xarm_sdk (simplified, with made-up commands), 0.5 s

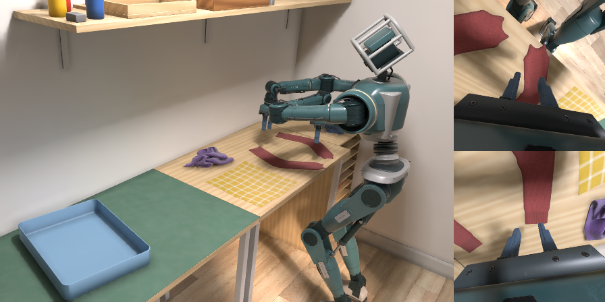R 534 58 912, 1 7 -100, 11 99 7, 36. L 273 16 911, -3 7 -100, -43 90 7, 36. Base. Camera -511 1897 1723, 52 -75 -41, -80 -59 6
right.set_servo_cartesian([534.3, 57.9, 912.3, 175.8, 0.1, 173.5])
right.set_gripper_position(282)
left.set_servo_cartesian([272.6, 15.7, 911.3, 175.7, 0.1, -154.5])
left.set_gripper_position(282)
base.move(0.0, 0.0, 0.0)

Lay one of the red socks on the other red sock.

right.set_servo_cartesian([535.0, 59.3, 844.7, 175.8, 0.1, 173.5])
left.set_servo_cartesian([273.2, 16.5, 843.8, 175.7, 0.1, -154.5])
base.move(0.1, 0.0, 0.0)
